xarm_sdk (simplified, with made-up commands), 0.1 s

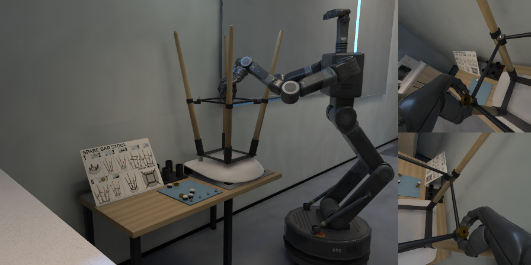R 664 -177 1047, -1 -4 -100, 97 23 -2, 27, tips 15 28 124, 24 70 125, 7 69 125, -10 40 61, -21 39 56. L 631 167 1047, -1 3 -100, -94 -33 0, 26, tips 17 -29 123, 24 -69 125, 6 -70 125, -9 -40 63, -21 -39 56. Base. Camera 554 2115 1266, 12 -97 -21, -99 -13 0
right.set_servo_cartesian([664.1, -176.8, 1046.5, -179.1, 2.3, 103.2])
right.set_gripper_position(238)
right.move_thumb(14.6, 27.9, 123.7)
right.move_index(24.1, 70.2, 125.1)
right.move_middle(6.6, 69.5, 124.9)
right.move_ring(-9.7, 40.1, 61.4)
right.move_little(-21.2, 39.5, 55.5)
left.set_servo_cartesian([631.3, 167.0, 1047.2, 179.9, 1.9, -70.6])
left.set_gripper_position(231)
left.move_thumb(16.6, -28.6, 123.4)
left.move_index(23.6, -69.4, 124.8)
left.move_middle(5.9, -69.9, 124.6)
left.move_ring(-9.5, -39.8, 62.8)
left.move_little(-21.1, -39.0, 56.4)
base.move(0.0, 0.0, 0.0)

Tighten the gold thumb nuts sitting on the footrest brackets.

right.set_servo_cartesian([665.2, -177.2, 1046.8, -179.0, 1.7, 125.7])
right.set_gripper_position(220)
right.move_index(24.1, 67.2, 125.1)
right.move_middle(6.6, 66.5, 124.9)
right.move_ring(-9.7, 40.1, 66.4)
right.move_little(-21.3, 39.5, 59.5)
left.set_servo_cartesian([631.9, 166.1, 1047.5, 181.0, 1.9, -48.2])
left.set_gripper_position(225)
left.move_thumb(14.5, -28.6, 124.4)
left.move_index(23.6, -69.9, 125.8)
left.move_middle(5.9, -67.4, 125.6)
left.move_ring(-9.5, -39.8, 65.8)
left.move_little(-21.1, -39.0, 59.5)
base.move(0.1, 0.1, 0.0)
